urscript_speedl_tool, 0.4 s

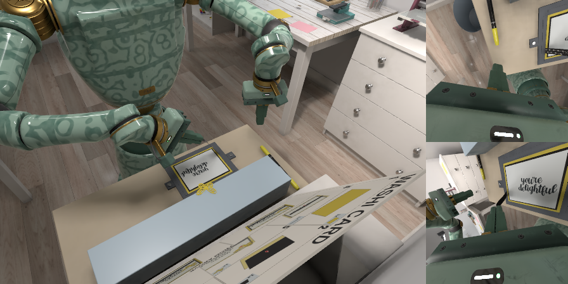R -43 514 498, 67 62 41, -53 78 -32, 0. L 135 531 589, 1 100 -1, -100 1 -6, 0. Base. Camera 616, 0 73 69, 100 0 0

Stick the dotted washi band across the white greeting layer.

speedl(in_tool([0.001, 0.032, -0.018, -0.06, -0.01, 0.00]), a=5) # right
rq_move(255) # right
speedl(in_tool([0.078, 0.050, 0.020, 0.00, 0.00, 0.00]), a=5) # left
rq_move(255) # left
set_base([0.000, 0.000, 0.000])
